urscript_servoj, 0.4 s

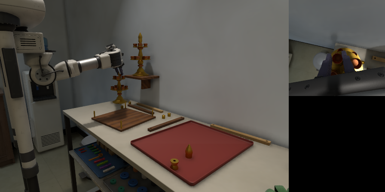R joints 11 99 -82 77 77 -77 -137, 866 324 235, 45 21 -87, 42 -91 0, 27. Torso joints 601. Base. Camera 58 -953 387, 62 75 -22, 77 -64 -1
servoj([0.1992, 1.7335, -1.4358, 1.3452, 1.3525, -1.3438, -2.3994])
rq_move(193)
set_torso([0.601])
set_base([0.000, 0.000, 0.0000])

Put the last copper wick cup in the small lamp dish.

servoj([0.2042, 1.7141, -1.4454, 1.3587, 1.3342, -1.3305, -2.3894])
rq_move(221)
